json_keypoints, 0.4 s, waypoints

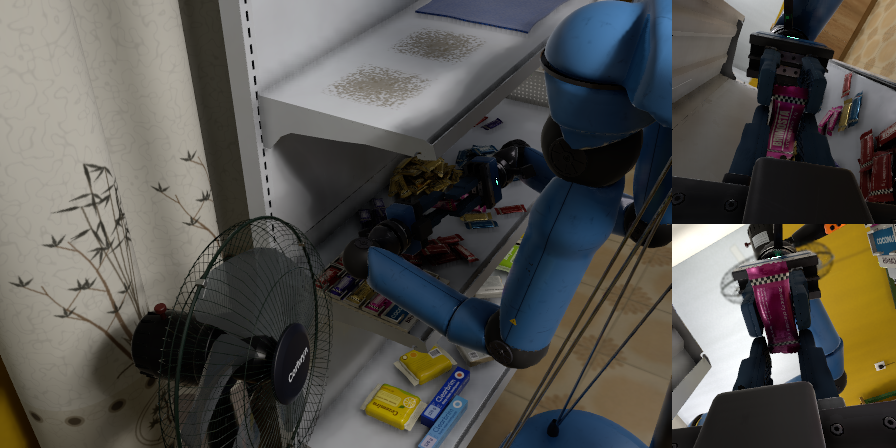R 392 -77 883, 12 99 0, -26 3 -97, 27. L 424 -66 875, -14 -99 0, -26 3 -97, 27. Base. Camera -126 999 1669, 49 -65 -57, -82 -57 -5
{"right": {"points": [376.8, -195.8, 883.4, 397.7, -77.4, 905.9, 385.6, -75.9, 860.7]}, "left": {"points": [441.6, 53.0, 874.5, 418.2, -64.9, 852.3, 430.4, -66.5, 897.7]}, "base": [0.0, 0.0, 0.000]}

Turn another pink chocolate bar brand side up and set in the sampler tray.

{"right": {"points": [376.9, -195.8, 883.8, 399.1, -77.7, 911.5, 384.6, -75.8, 856.5]}, "left": {"points": [441.8, 53.0, 875.2, 419.8, -65.0, 856.9, 429.1, -66.5, 892.7]}, "base": [0.0, 0.1, 0.000]}
